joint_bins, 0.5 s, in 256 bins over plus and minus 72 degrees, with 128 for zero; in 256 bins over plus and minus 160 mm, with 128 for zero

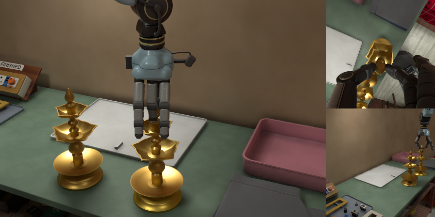R joints -43 22 -51 114 22 53 112, 618 4 278, 1 0 -100, -67 -74 -1, 20, tips 0 -23 175, 30 96 176, 0 20 177, -30 95 176. Torso joints 486. Base. Camera 47 -746 780, 55 69 -46, 78 -63 -2

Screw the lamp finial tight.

126 129 126 128 129 128 136 8 128 128 128 128 128 128 128 128 128 128 128 128 128 128 128 128
